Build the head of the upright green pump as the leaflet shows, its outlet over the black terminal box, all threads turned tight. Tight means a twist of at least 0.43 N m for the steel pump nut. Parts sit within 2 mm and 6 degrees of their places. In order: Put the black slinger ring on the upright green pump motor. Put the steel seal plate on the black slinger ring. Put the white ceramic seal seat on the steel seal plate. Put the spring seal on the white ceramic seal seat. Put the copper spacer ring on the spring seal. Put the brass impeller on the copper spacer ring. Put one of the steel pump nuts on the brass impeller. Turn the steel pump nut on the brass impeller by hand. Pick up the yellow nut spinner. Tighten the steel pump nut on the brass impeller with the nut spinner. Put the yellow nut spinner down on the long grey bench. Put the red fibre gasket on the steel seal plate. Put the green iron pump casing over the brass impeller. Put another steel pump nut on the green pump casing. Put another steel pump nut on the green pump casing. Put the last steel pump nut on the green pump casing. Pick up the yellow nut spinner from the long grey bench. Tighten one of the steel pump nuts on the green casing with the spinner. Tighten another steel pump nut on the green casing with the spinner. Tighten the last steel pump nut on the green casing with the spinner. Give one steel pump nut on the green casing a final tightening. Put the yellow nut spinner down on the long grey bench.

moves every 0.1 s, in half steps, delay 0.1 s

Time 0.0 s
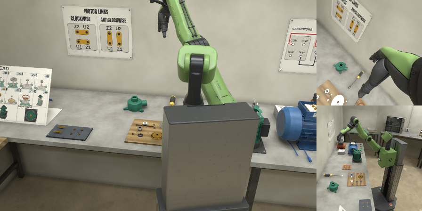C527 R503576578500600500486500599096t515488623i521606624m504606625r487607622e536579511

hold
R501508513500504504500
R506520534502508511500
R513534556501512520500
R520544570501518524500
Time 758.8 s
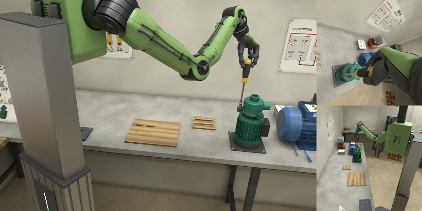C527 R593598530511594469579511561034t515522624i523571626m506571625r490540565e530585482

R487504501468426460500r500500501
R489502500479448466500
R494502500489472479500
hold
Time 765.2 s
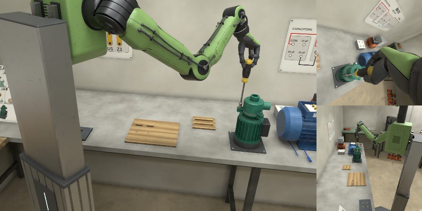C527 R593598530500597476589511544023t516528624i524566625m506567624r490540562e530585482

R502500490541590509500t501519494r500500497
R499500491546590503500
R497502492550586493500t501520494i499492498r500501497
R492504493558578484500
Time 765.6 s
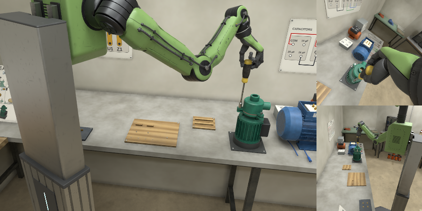C527 R593598529490599512598511485023t515527624i524564625m506567624r490540559e531585480

R490506492563568475500
R492506493560546472500m500492499r500501498
R493506495549526472500
R496506500531512482500
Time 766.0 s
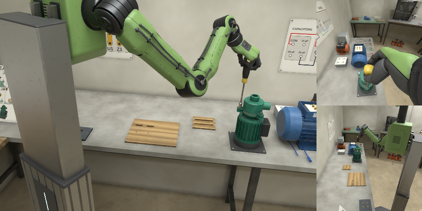C527 R593598528520584550586509450023t514528624i524564625m507567624r490542556e527595467

hold
R500502506503500499500
Rt504520494m499490497r500501500
Rt503515496i499494498m499493498
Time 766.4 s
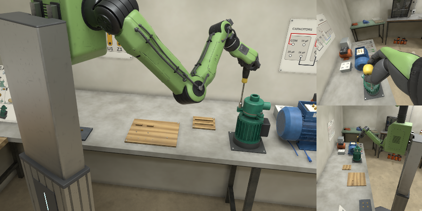C527 R592598528525579557585509449023t514528624i524564625m507568624r490542556e524598461

R501502503497498501500t501505499i500498500m500497500
R501502503493498506500t499499500i500501500m500501500r500499500
R502500505485496511500t499498500i500502500m500502500
R505498508472488517500t499497500i500504500m500504500
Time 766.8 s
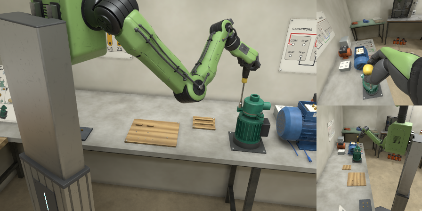C527 R592598528521582552586510449027t514526624i524566626m506569624r490542556e525596464

R508496512457472524500t500497500i500504500m500504500
R508494512447454527500i500504500r500500501
R506494511442434523500i500503500m500499501r500499504
R505496510440416516500t501499500r500498506
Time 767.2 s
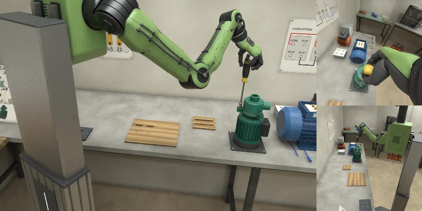C527 R593598529498596527594511468033t514523624i524570626m506573624r490542556e529590474

R500496511445404505500r500498506
R496498511450400496500r500500506
R494500510454398487500r500500504
R491502507455400477500m500501500
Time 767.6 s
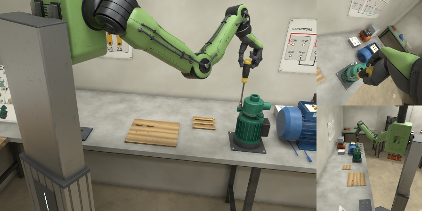C527 R593598530493598483594512531034t515522624i524571626m506571625r490540564e531584482

R487504506457402466500r500500501
R485504505460408459500
R487504501468426460500
R489504500479448466500
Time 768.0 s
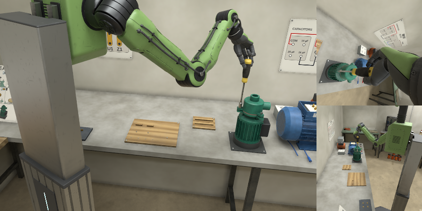C527 R592598530536586464557510581034t515522624i524571626m506572625r490540566e527590479

R496502500488472480500
hold
hold
hold
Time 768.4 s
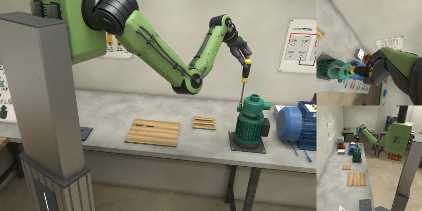C527 R592598530552578466543510590034t515522624i524571626m506572625r490540566e523595475

Rt500504500i500496500m500496500
R498500499501504503500t500505500i500494500m500495500
R500500500503508508500t500505500i500494500m500495500
R502500501506514511500t500502500i499498500m500499500
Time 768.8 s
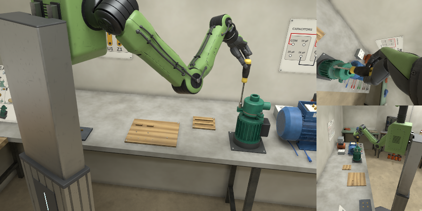C527 R592598530551579466545510589030t515524625i524568626m506569626r490540566e524595475

R506498500510526519500t501510498i499496499m500497499r500500499
R509498499515542527500t502518495i499493497m500494497r500500497
R511498498526560533500t503522494i499490497m499491497
R511498498532576534500m499491497r500500497
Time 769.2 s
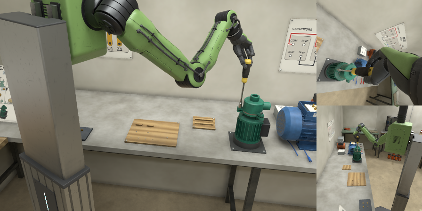C527 R592598530529589464563511577027t515526624i524568625m507568625r490540564e526591479

R510498495538586530500i498488497m499490497r500500497
R507498492540590524500m500491497
R505498491541590516500r500500497
R504500491542590508500
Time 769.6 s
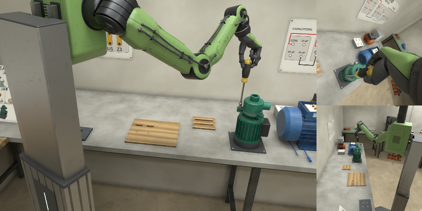C527 R593598530493598484595512530026t515526624i523567625m506566624r490540561e531584482

R499500491545588500500t502521494r500501497
R495502492550586493500
R492504493558578484500
R492504493563568475500i499490497m500492498r500501499
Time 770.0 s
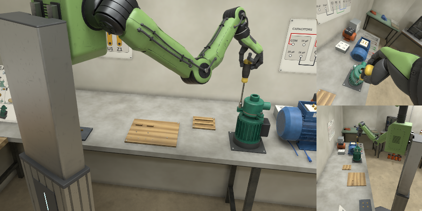C527 R593598529496597523596510473026t515526624i524567625m506567624r490541557e531587478

R492506493560548472500
R493506495551526472500
R494504500531510482500r500501499
hold
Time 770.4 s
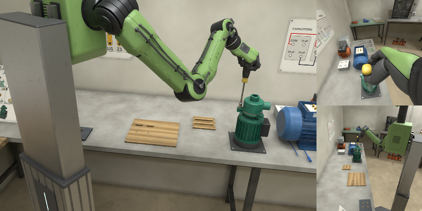C527 R593598528524580555586509449026t514526624i524566625m506567624r490542557e525597463

hold
hold
hold
hold
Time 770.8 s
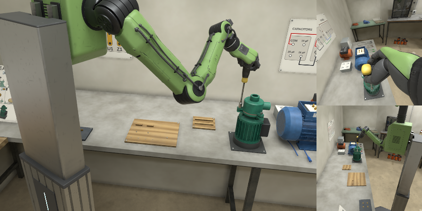C527 R592598528525579556586509449026t514526624i524566625m506567624r490543556e524598461

R499500502499500502500t502511497i499495498m500496499
R501500503493500506500t501500500i500499500m500499500
R504498506485496511500t500498500i500501500m500501500
R505498508474490518500t500498500i500503500m500503500
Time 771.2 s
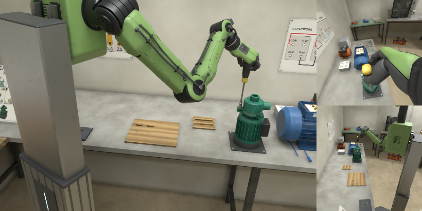C527 R593598528523581554586510449028t514524624i524567626m506567624r490543556e525597462

R506496511458474525500t500498500i500503500m500504500
R506494511446454529500
R506494511440432522500i500502500m500500501r500499502
R505496510441414514500t501500500m500500501r500499505
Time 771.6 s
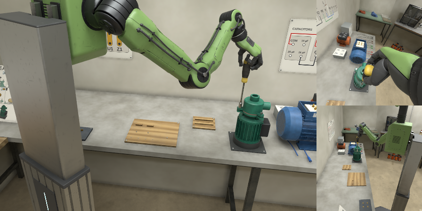C527 R593598529498596527594511467033t513522625i524570626m506571624r490543556e529590474

R501498509445404505500r500499505
R496498509450400496500t501500500i499500500r500499506
R494502510454400487500t501500500r500499505
R490502509455400478500r500499504
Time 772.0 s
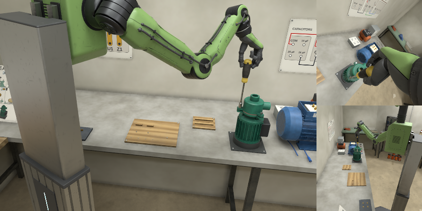C527 R593597530493598484595512530034t514522624i524571625m506571625r490541563e531584482

R489504506457402466500
R485504505460408459500
R487504501468426460500r500500501
R489502500479448466500
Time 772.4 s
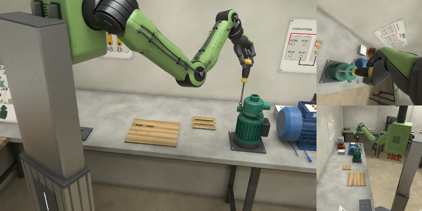C527 R592598530536586464558510581034t515522625i523571625m506571625r490540565e527590479

R494502500488472480500
hold
R501500503498498499500
R501500503500500500500
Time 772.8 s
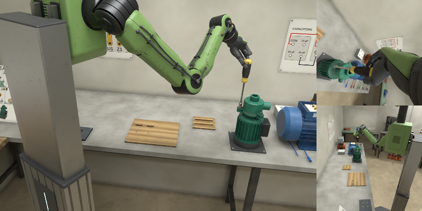C527 R592598530552578466544510589034t515522625i523571625m506571625r490540566e523596475

hold
Rt500505500i500496500m500496500
R498500499502502501500i500495500m500495500
R500500500501504503500t500505500i500495500m500495500
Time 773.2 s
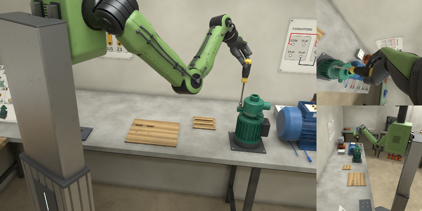C527 R592598530552578466544510589030t515524625i523569625m506569625r490540566e523595475

R502500501502508507500t500500499i500495500m500499500
R504500501504514512500t501505499i500498499m500498499
R506500500510526519500t501513497i500496499m500495498r500500498
R507498498516540525500t502521495i499493498m500492497r500500497
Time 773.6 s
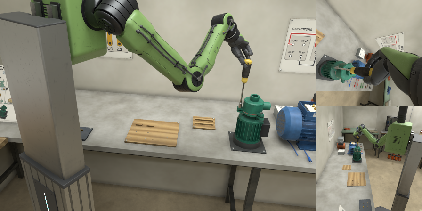C527 R592598530544582464550510586027t515525624i524566625m506567625r490540566e524594477

R510498497525556531500t502522494i499491498m500491497
R510498497528566532500i499490497m500490497r500500497
R510500497527564525500r500500497
R505500498523554519500
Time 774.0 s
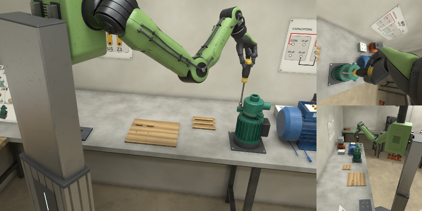C527 R593598530511594468578511561024t515527624i524565625m506566625r490541562e529587482

R503500499514532509500r500500497
R500502500505512504500
hold
Ri498492498r500501498
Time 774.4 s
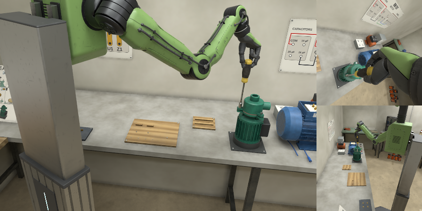C527 R593598530500597475588512546024t515527625i524564625m506566625r490541559e531584483

R499502502502504501500
R501502498515530506500
R503502497526560510500r500501498
R504500495534576511500
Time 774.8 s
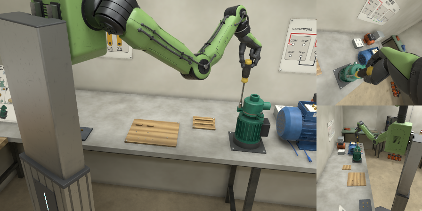C527 R593598529495598482594511534024t515527625i523564625m506566625r490542557e531584482

R502502494534574507500
R500502496523548502500
hold
Rt505521494i499493498r500501500
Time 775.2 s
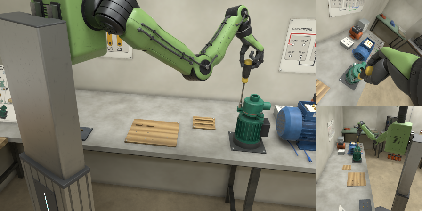C527 R593597529489599505599512495024t513526624i523564625m506567624r490542556e532584480

hold
R499502504502504501500
R497502501516528498500
R496502499532552495500t505522493
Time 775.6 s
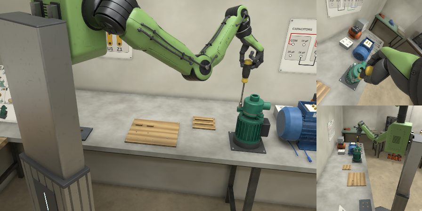C527 R593597529490599510599511488024t514526625i523564625m506567624r490543556e531585479

R493504495544562487500
R492506493550558481500
R491508495558548473500
R491508496559534469500
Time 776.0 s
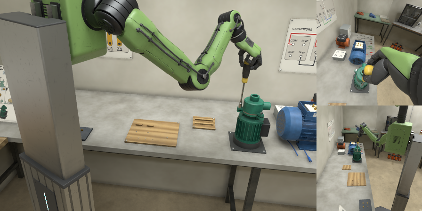C527 R593597528509592539589510456024t513527624i524564625m506567625r490543556e529591472

R493508497540516479500
R496506500516504491500t507521493
hold
R502504507502500501500
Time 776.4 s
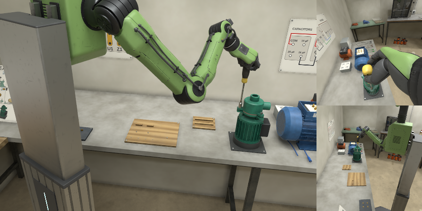C527 R592598528525579556586509449024t513527624i524564626m507568625r490543556e524598460

hold
hold
R500500500500500500500
Rt507522494i499492497
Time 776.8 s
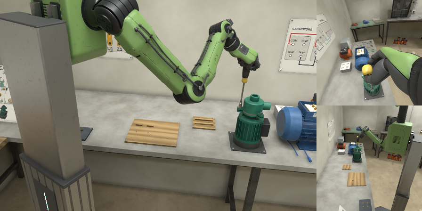C527 R592598528525578557585509449024t513527624i524564626m507568625r490543556e524598461

hold
hold
hold
hold
Rt508521493i498491497m499489497
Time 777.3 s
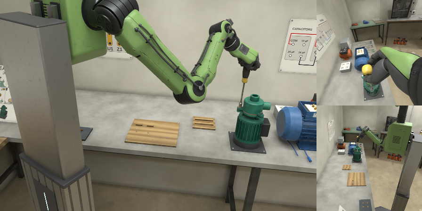C527 R593598528525579556585509449024t514527624i524565625m507568625r490543556e525598460

R499502504499500502500t504512497i499495499m499494499
R498502506497500503500t500501500i500499500m500499500
R500502506491498507500t500499500i500501500m500501500
R503500508482494514500t500498500i500503500m500503500
R505498508466484521500t500497500i500504500m500504500
